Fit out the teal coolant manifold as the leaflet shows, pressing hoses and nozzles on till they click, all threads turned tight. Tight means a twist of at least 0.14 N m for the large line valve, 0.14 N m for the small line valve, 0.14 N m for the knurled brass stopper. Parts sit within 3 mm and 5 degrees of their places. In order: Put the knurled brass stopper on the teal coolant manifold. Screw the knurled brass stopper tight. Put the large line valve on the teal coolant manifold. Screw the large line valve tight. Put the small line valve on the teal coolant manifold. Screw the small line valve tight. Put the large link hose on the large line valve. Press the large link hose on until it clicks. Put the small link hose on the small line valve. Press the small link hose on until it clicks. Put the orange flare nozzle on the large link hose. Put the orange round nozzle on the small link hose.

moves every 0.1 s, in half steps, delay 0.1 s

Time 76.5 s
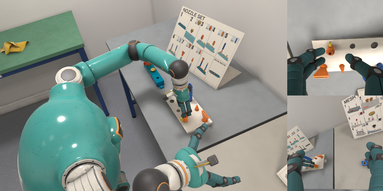C545 R531639328569550552534542416126t500425646i512574647m488574647e487666247 L519703416501600501466500594042t500530645i512471647m488471647e472657472

L508526495
L502510499
hold
hold
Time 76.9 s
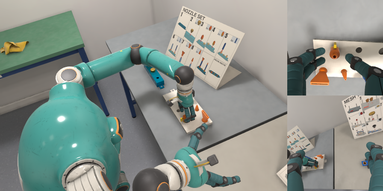C545 R531639328569550553534542416126t500425646i512574647m488574647e487666247 L520706415500600500463500593042t500530645i512471647m488471647e472658471

L501510502t500497500i500504500m500504500
L501518502t500495500i500505500m500505500
L500522500i500505500m500506500
L500516500t500495500i500505500m500506500
L500510500t500495500i500505500m500506500
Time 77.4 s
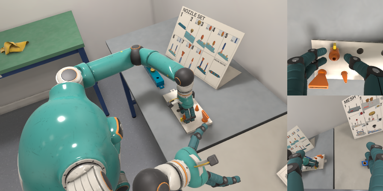C545 R531639328569550553534542416126t500425646i512574647m488574647e487666247 L520710416500600500463500593033t500526645i512476647m488476647e472661471

Lt500495500i500505500m500506500
Lt500495500i500505500m500506500
Lt500495500i500505500m500506500
Lt500495500i500505500m500506500
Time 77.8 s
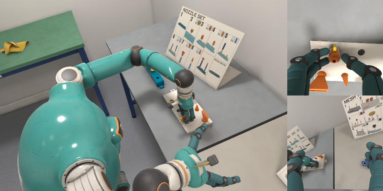C545 R531639328569550553534542416126t500425646i512574647m488574647e487666247 L520711416500600500463500593021t500520645i512481647m488483647e472661471

Lt500495500i500505500m500506500
Lt500499499i500501499m500502499
Lt500491496i500507497m500507497
L500500500t500482492i500513494m500513494
